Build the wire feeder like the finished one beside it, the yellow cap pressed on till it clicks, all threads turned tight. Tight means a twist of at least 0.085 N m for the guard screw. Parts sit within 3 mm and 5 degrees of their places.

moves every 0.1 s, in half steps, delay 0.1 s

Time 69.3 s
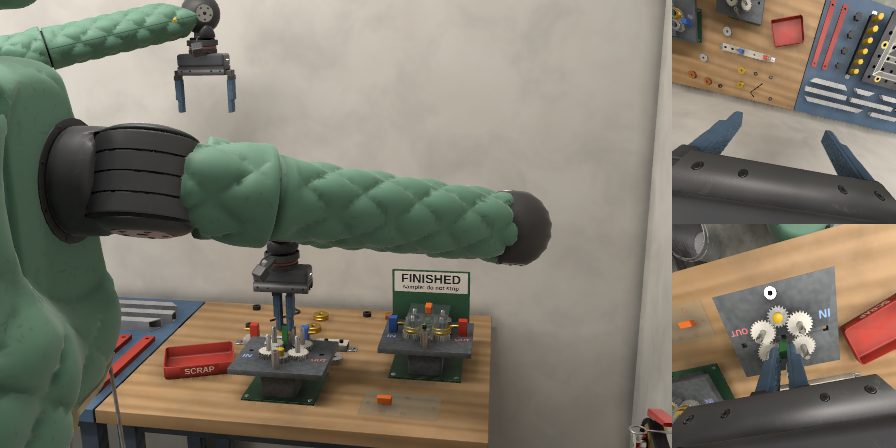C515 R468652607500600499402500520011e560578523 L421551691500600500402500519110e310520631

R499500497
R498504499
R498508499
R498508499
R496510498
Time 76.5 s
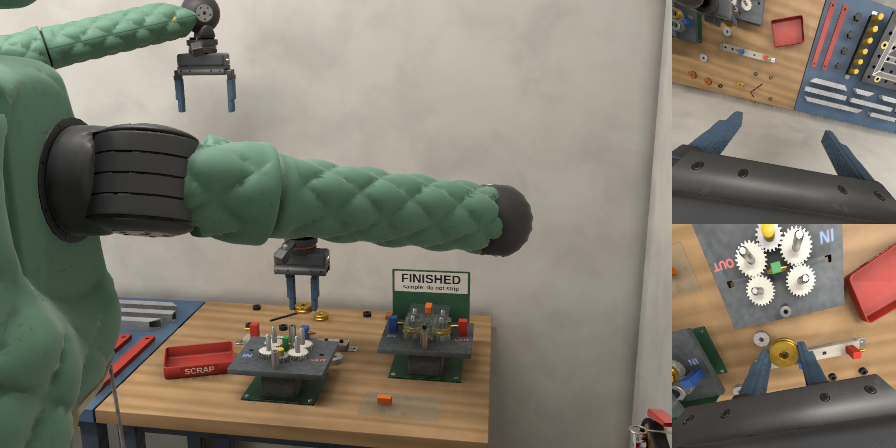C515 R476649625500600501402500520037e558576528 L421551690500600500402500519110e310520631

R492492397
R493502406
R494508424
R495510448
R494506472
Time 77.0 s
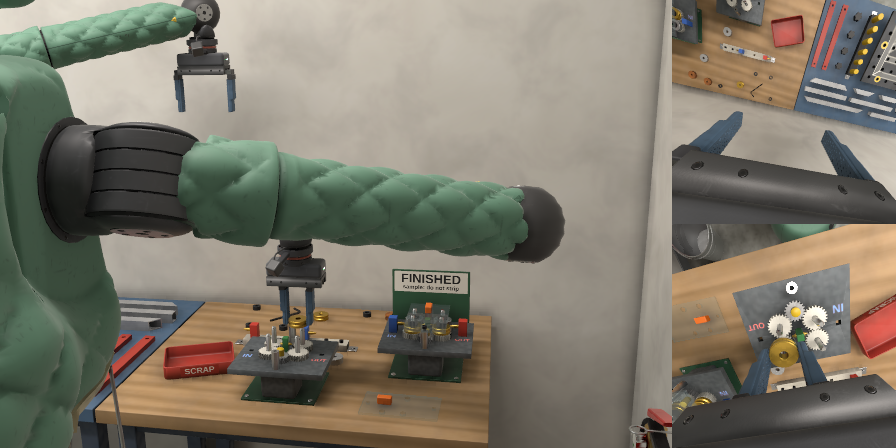C515 R474649602500600500402500520037e564575515 L421551690500600500402500519110e310520631

R497500490
hold
hold
R497502497e498498510
R497508497
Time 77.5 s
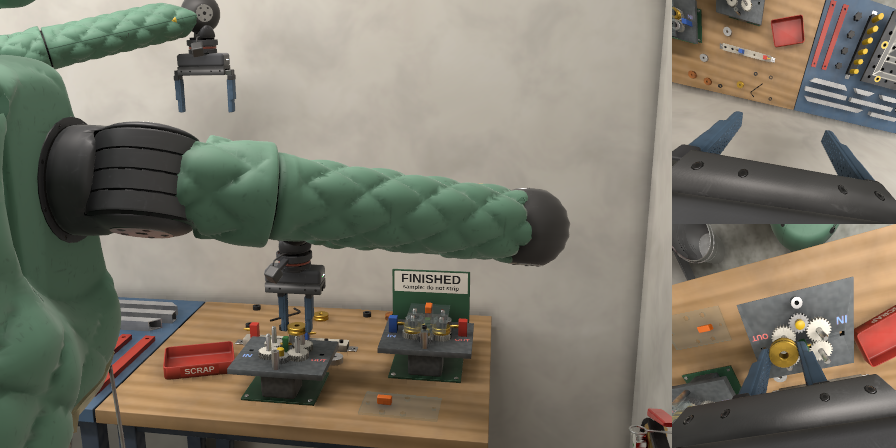C515 R474650600500600500402500520037e564575514 L421551690500600500402500519110e310520631

R499514497
R498518499
R498524499
R498528499
R498528499
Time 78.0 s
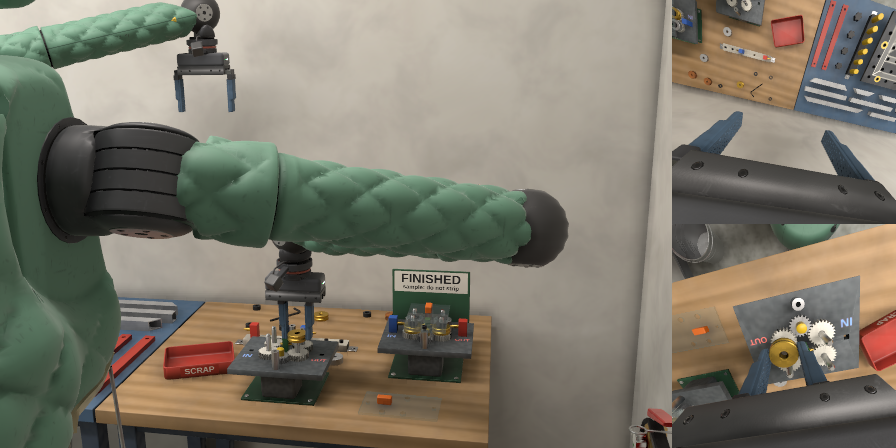C515 R474656600500600500402500520037e563577514 L421551690500600500402500519110e310520631

R499524497
R499516497
R498508499
R498502499
hold
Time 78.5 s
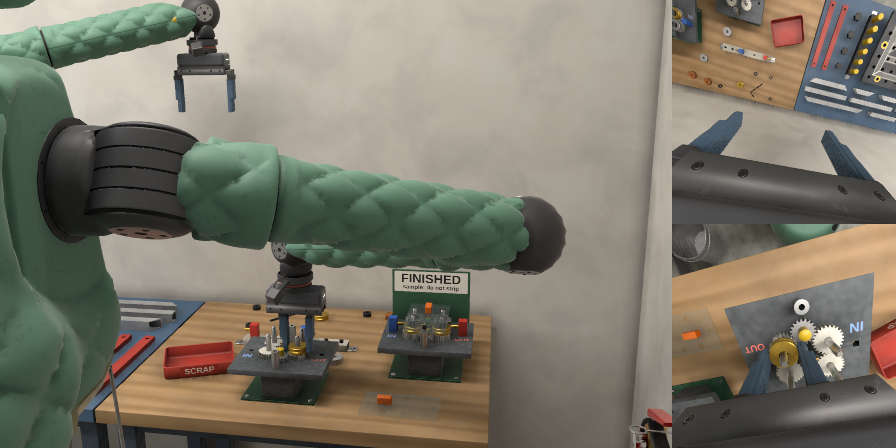C515 R474661600500600500402500520037e563579515 L420551690500600500402500519110e310520631

hold
R498496499
hold
hold
hold
R498496499500500500513
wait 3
R497498497
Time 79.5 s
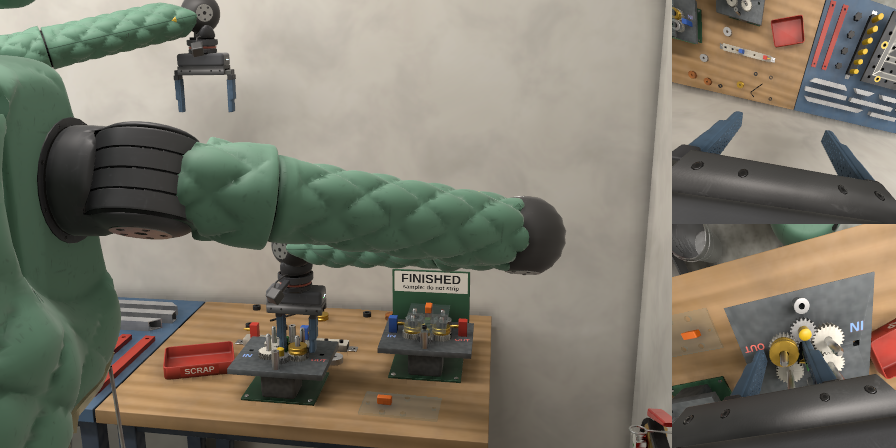C515 R474661601500600500402500520050e563579515 L421551690500600500402500519110e310520631

hold
R497488497
R496468498
R498454514
R501452550
R503464588
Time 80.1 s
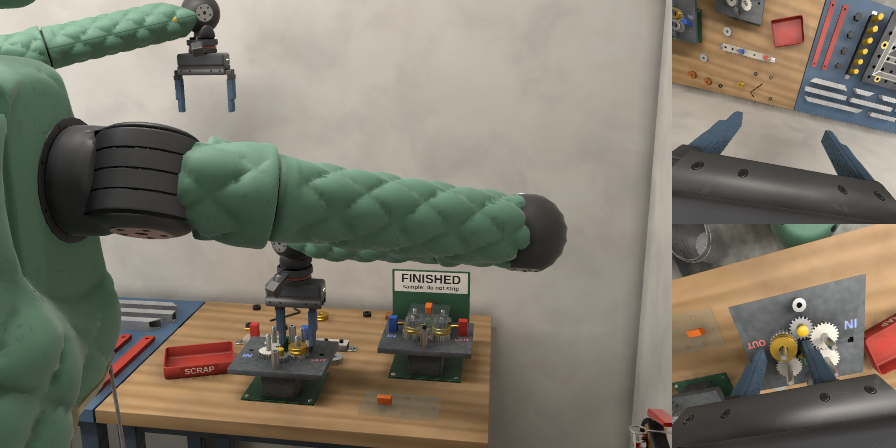C515 R474655603500600500402500520050e563577517 L420551690500600500402500519110e310520631

R506484608e468506580
R507498615501500498500
R507506617
R506512613
R506514613e449520583
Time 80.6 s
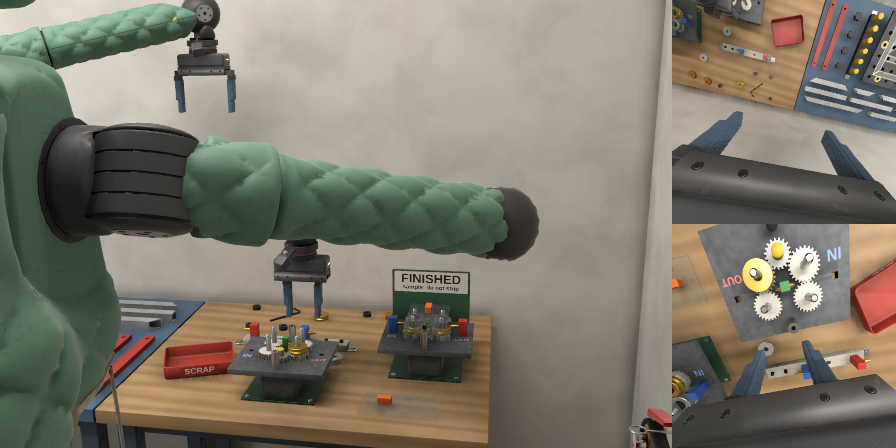C515 R477653631500600499402500520050e554580535 L421551691500600500402500519110e310520631

R506518613e447516582
R506522613
R507526611
R506528613
R507532611e425522584
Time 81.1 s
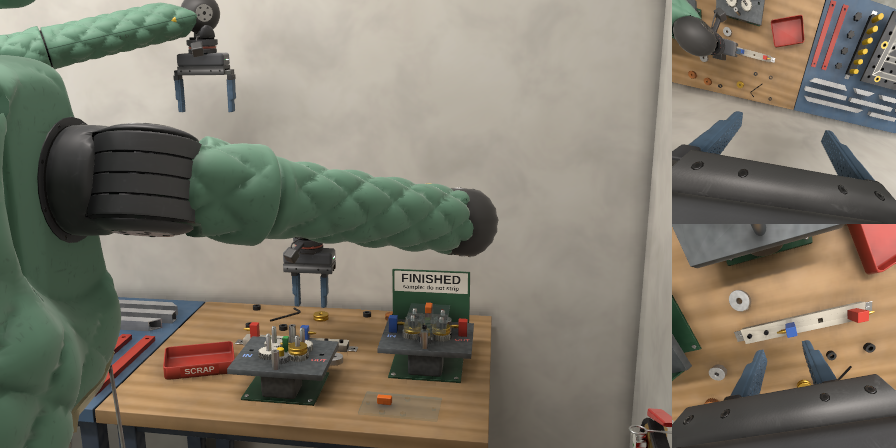C515 R479660661500600499402500520050e541584555 L420551690500600500402500519110e310520631

R507536606e418522585
R507536604e412524583
R506538597e408526579
R505534584e411524572
R503528562
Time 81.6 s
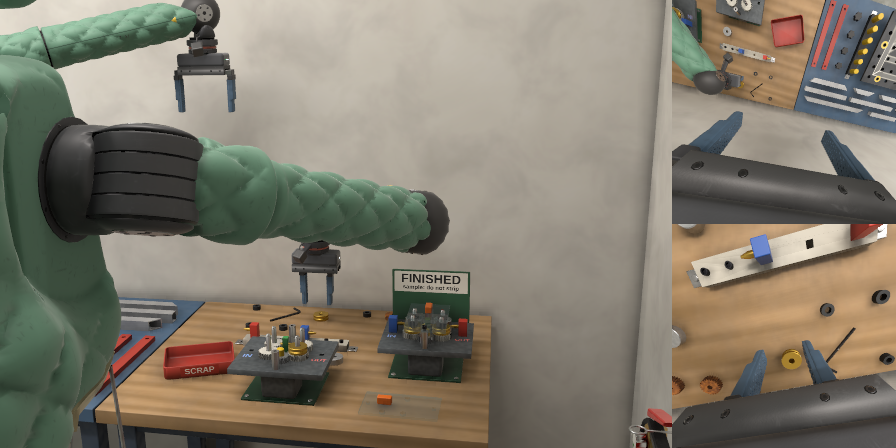C515 R482670688499600499402500520050e523587572 L420551690500600500402500519110e310520631

R501520539
R501508518
hold
hold
hold
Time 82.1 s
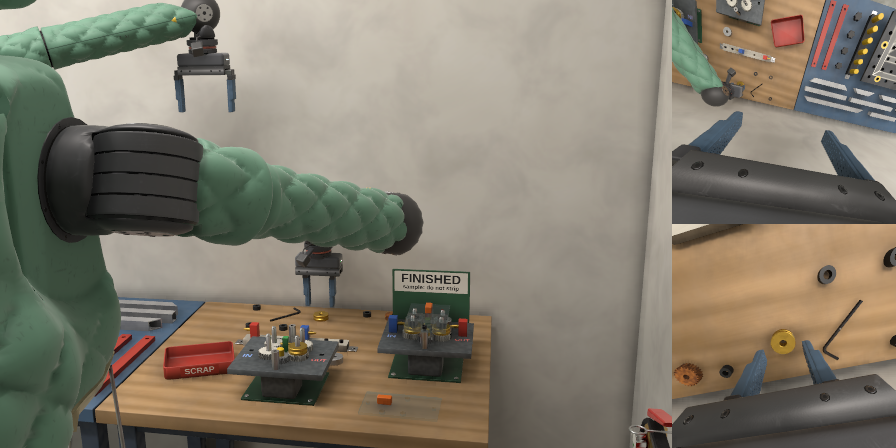C515 R483674696500600500402500520050e518589576 L421551690500600500402500519110e310520631

hold
hold
R496498498
R496498498
hold
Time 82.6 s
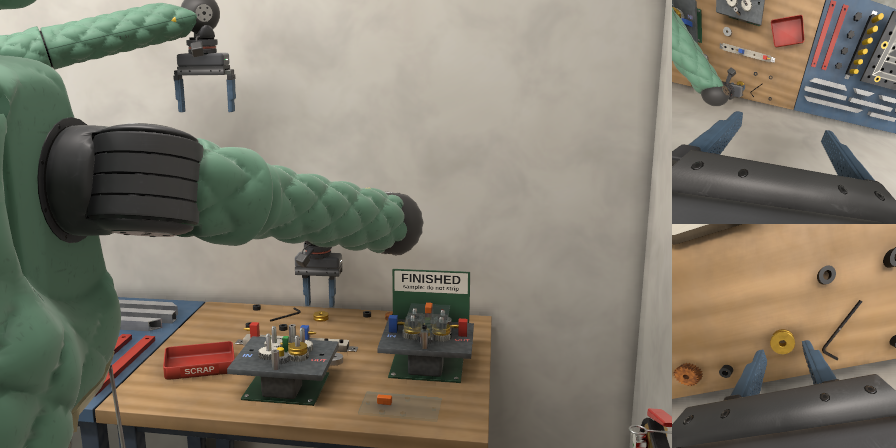C515 R482674696500600500402500520050e518589576 L420551690500600500402500519110e310520631

hold
R500514496
R500534494
R500538496
R501526498
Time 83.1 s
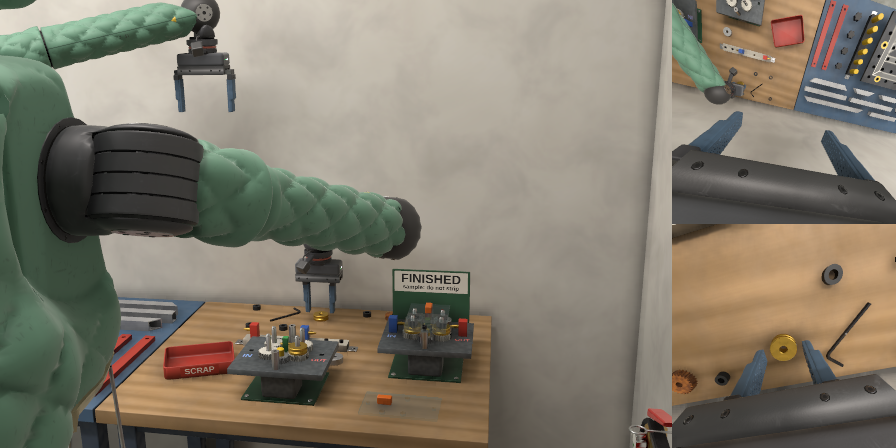C515 R483680695500600500402500520050e517592576 L421551690500600500402500519110e310520631

R499512497
hold
hold
R499496497
hold
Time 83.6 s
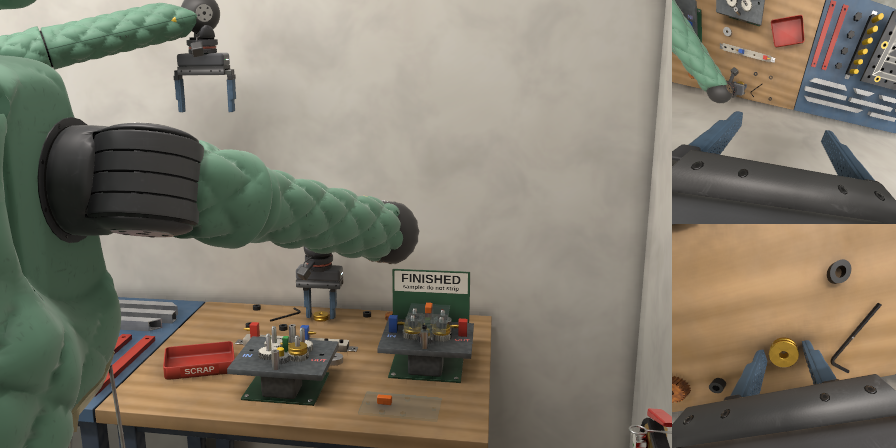C515 R483682695500600500402500520050e516593576 L420551690500600500402500519110e310520631

hold
R498496499500500500460
R498496499500500500460
R499496497500500500460
R497496497500500500490
R496486490500500500490
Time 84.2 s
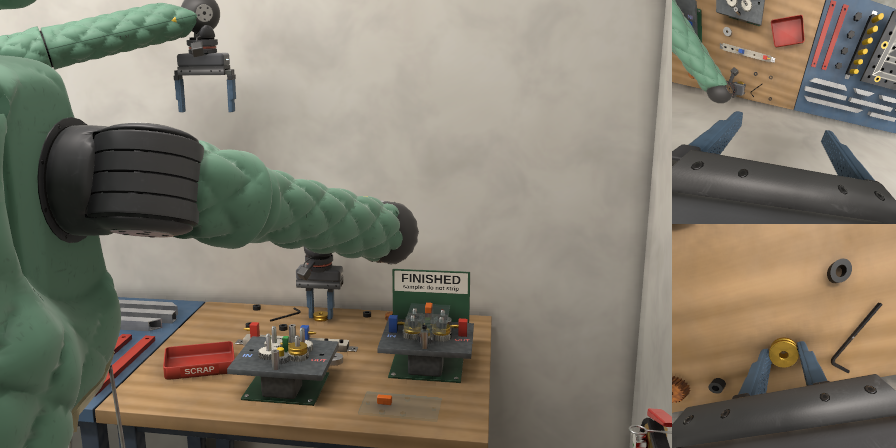C515 R483682695500600500402500520037e516593576 L421551690500600500402500519110e310520631

R493470480500500500490
R489452459e519484490
R480444432e538482475
R478442411e550484462
R475444401e550488457
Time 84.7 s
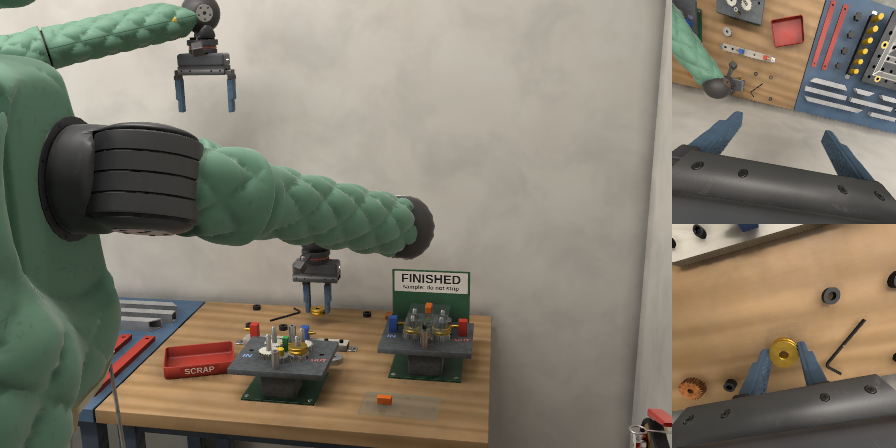C515 R480673685500600500402500520037e528588567 L421551690500600500402500519110e310519631

R474444399e545490458
R472448398e541492458
R471452396e541488456
R471452396e539486457
R470454393e534490458
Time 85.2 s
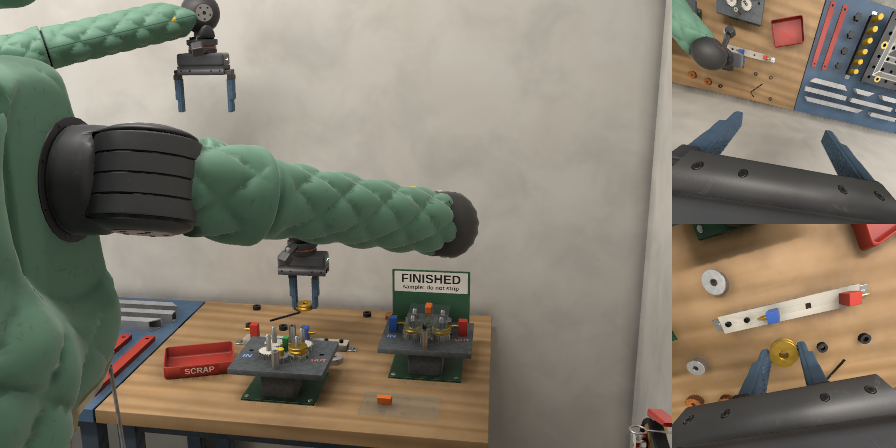C515 R474660659500600501402500520037e543583552 L420551690500600500402500519110e310520631

R469456390e532492457
R471460391e530492458
R471462391e527492459
R471468391e525494460
R470472387e523496460
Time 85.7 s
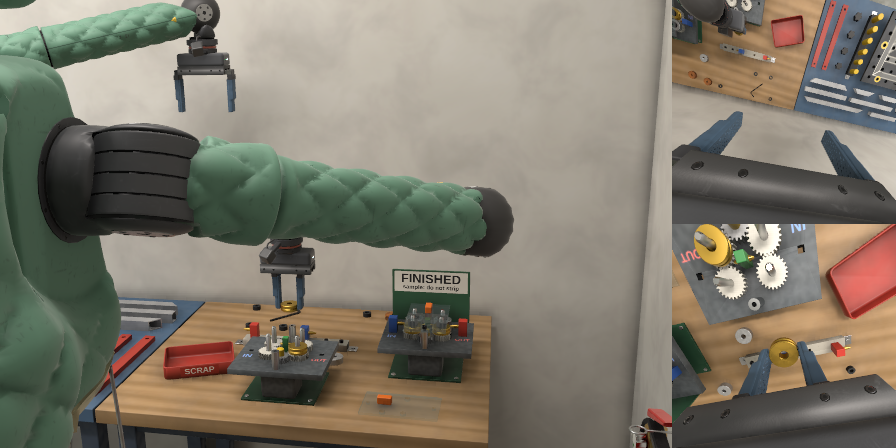C515 R466650631500600501402500520037e553579538 L421551690500600500402500519110e310520631

R472482394e519500463
R472490398e519502463
R477502413e511506472
R481510434
R488510461
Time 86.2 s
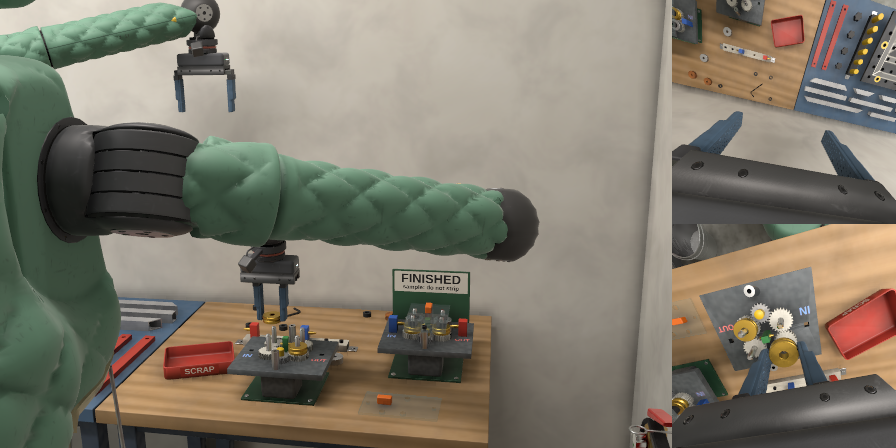C515 R460648607500600500402500520037e558579528 L421551690500600500402500519110e310520631

R492506482
R496500494
hold
hold
R496502498
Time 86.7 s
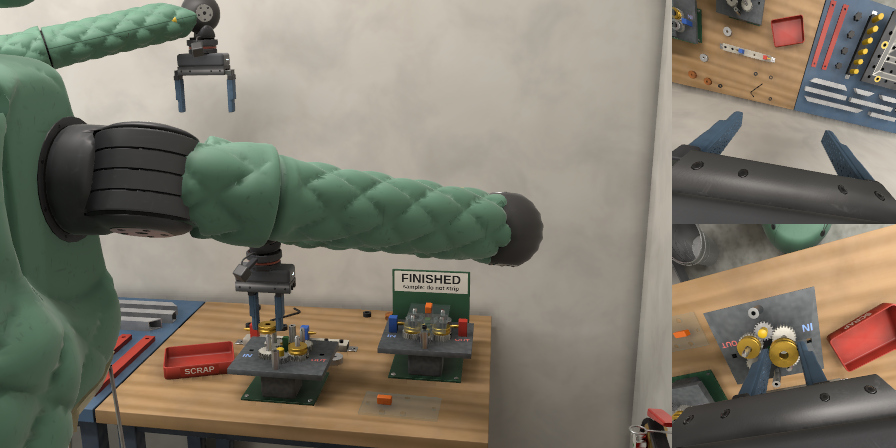C515 R459650603500600500402500520037e558580527 L421551690500600500402500519110e310520631

R496508498
R496516498
R498518499
R498522499
R498528499
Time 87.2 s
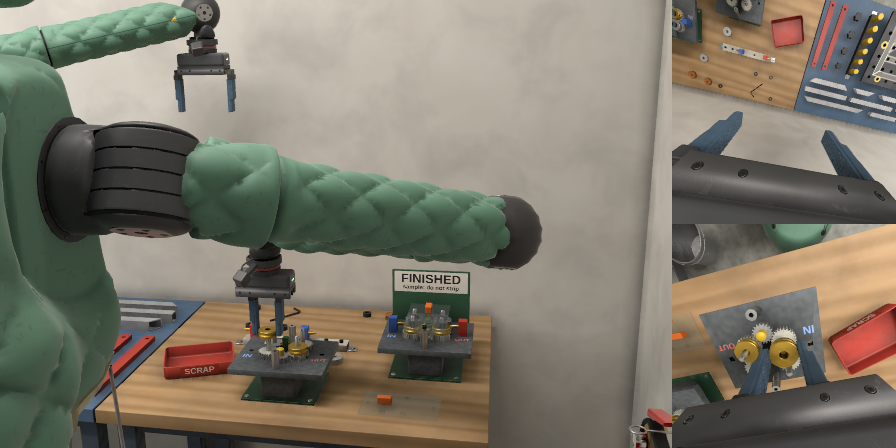C515 R459654603500600500402500520037e557582527 L421551690500600500402500519110e310520631

R498528499
R496524498
R496516498
R496508498
R498502499
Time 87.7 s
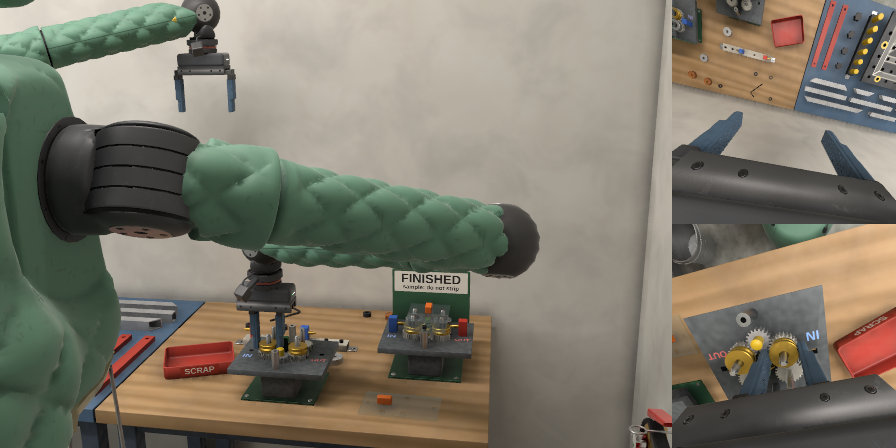C515 R459661603500600500402500520037e557584527 L421551690500600500402500519110e310520631

hold
hold
R498496499
hold
hold
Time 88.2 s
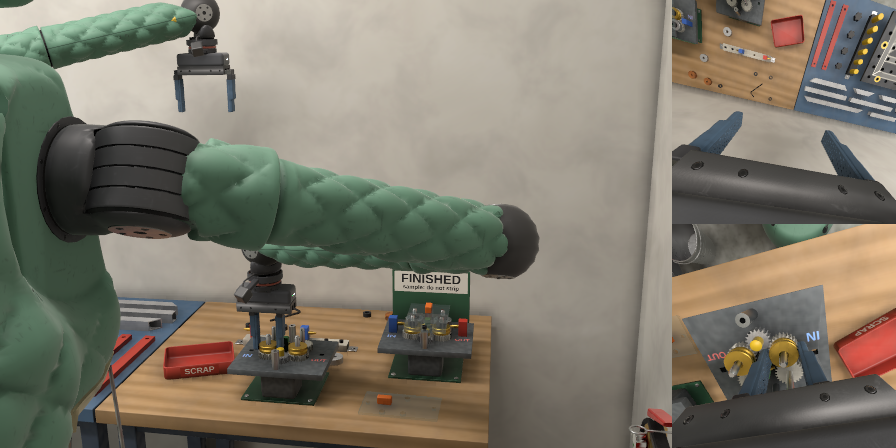C515 R459661603500600500402500520037e557584527 L421551690500600500402500519110e310520631

hold
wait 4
R497496497500500500513
hold
hold
hold
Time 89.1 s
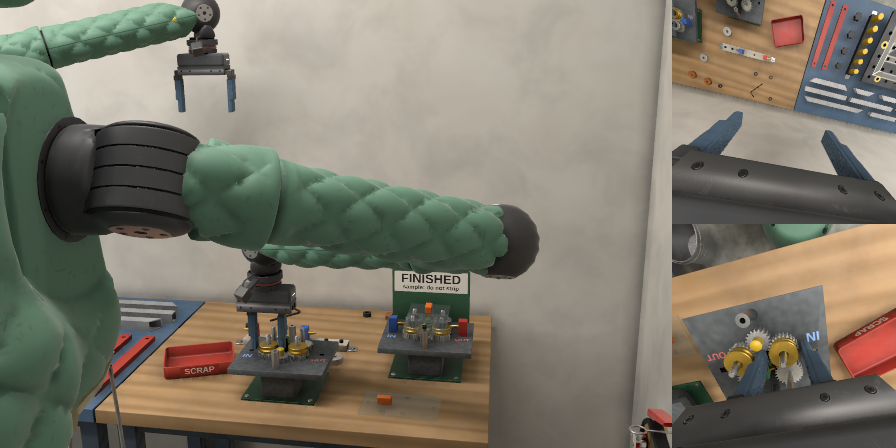C515 R459661603500600500402500520050e557584527 L421551690500600500402500519110e310520631

R498492499
R498476499
R503456503
R521442522501496498500
R544440541501492498500
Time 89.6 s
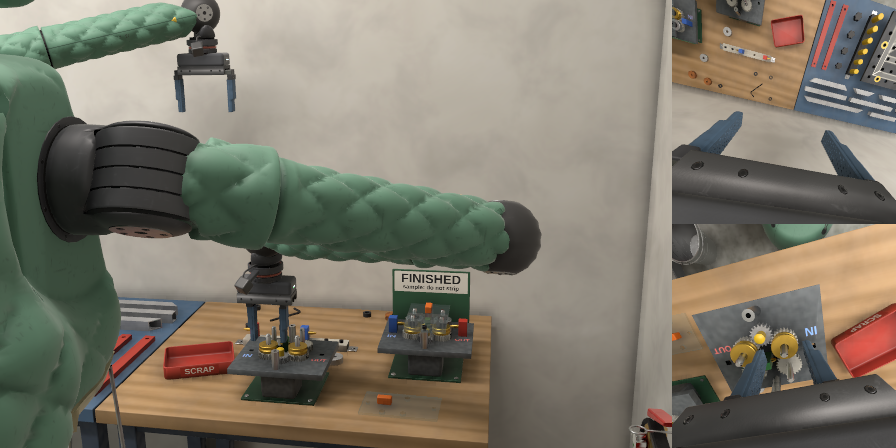C515 R461654605500600500402500519050e558581527 L421551690500600500402500519110e310520631

R564456560500490500500
R575480569500488500500
R577508572500488500500e498492510
R572532568500488500500e494502515
R567554564501490498500e487516521
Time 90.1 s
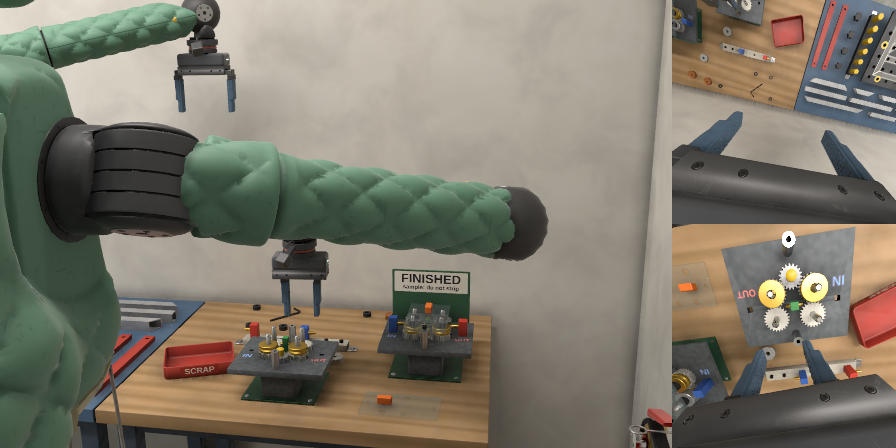C515 R480651622500600499400500509050e559577526 L421551690500600500402500519110e310520631

R556568553503492499500e485524520
R541576538503492499500
R529578525
R516566515
R510548508500498500500
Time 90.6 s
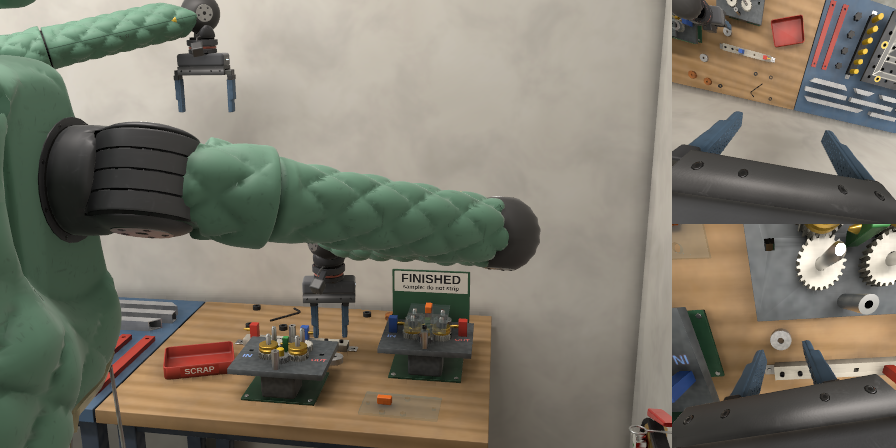C515 R491671632500600500400500503050e557583528 L421551690500600500402500519110e310520631

R502522501
R498504499
hold
hold
R499516497
R499534497
